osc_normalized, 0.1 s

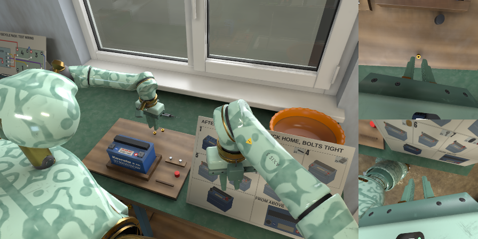R 402 -262 228, 0 -1 -100, 63 -77 1, 21. L 582 183 66, 0 0 -100, -7 100 0, 18. Base. Camera 56 -415 772, 57 49 -66, 60 -80 -8

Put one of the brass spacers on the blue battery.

[0.000, 0.000, 0.000, 0.000, 0.000, 0.000, 0.62, 0.000, 0.000, 0.000, 0.000, 0.000, 0.000, 0.67, 0.000, 0.000, 0.000]
